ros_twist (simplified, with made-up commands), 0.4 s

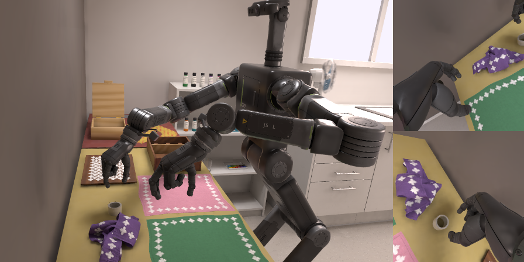R 565 107 108, -1 -1 -100, 87 50 -1, 30, tips 15 16 125, 15 78 126, 7 44 74, -10 40 66, -21 39 59. L 431 396 211, 0 1 -100, -100 0 0, 67, tips 15 -6 125, 24 -87 126, 7 -88 126, -10 -40 66, -21 -39 59. Base. Camera 589 1107 587, -27 -92 -28, -96 25 7

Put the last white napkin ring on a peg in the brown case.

right_twist: {linear: {x: 0.013, y: 0.028, z: -0.109}, angular: {x: 0.00, y: 0.00, z: 0.00}}
right_gripper: {position: 0.030}
right_thumb: {thumb_x: 0.000, thumb_y: 0.000, thumb_z: 0.000}
right_index: {index_x: 0.000, index_y: 0.000, index_z: 0.000}
right_middle: {middle_x: 0.000, middle_y: 0.000, middle_z: 0.000}
right_ring: {ring_x: 0.000, ring_y: 0.000, ring_z: 0.000}
right_little: {little_x: 0.000, little_y: 0.000, little_z: 0.000}
left_twist: {linear: {x: 0.001, y: -0.001, z: 0.000}, angular: {x: 0.00, y: 0.00, z: 0.00}}
left_gripper: {position: 0.067}
left_thumb: {thumb_x: 0.000, thumb_y: 0.000, thumb_z: 0.000}
left_index: {index_x: 0.000, index_y: 0.000, index_z: 0.000}
left_middle: {middle_x: 0.000, middle_y: 0.000, middle_z: 0.000}
left_ring: {ring_x: 0.000, ring_y: 0.000, ring_z: 0.000}
left_little: {little_x: 0.000, little_y: 0.000, little_z: 0.000}
cmd_vel: {linear: {x: 0.000, y: 0.000}, angular: {z: 0.000}}
